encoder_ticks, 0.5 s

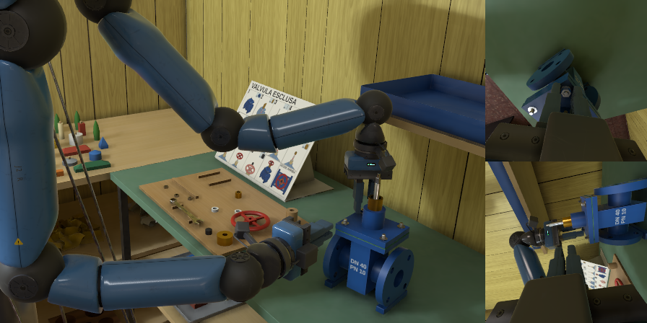R joints -7 -10 102 88 -40 2, 521 -16 1001, 68 73 0, 0 0 -100, 7. L joints -3 36 72 2 -107 95, 637 175 960, 1 -4 -100, 100 2 0, 19. Torso joints 730. Base. Camera 373 -938 1497, 0 93 -37, 100 1 2
1967,1933,3204,3054,1593,2070,7,2009,2457,2864,2072,828,3134,19,730,0,0,2048

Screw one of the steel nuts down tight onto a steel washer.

1967,1933,3204,3054,1593,2070,9,2011,2456,2867,2075,829,3614,0,730,0,0,2048
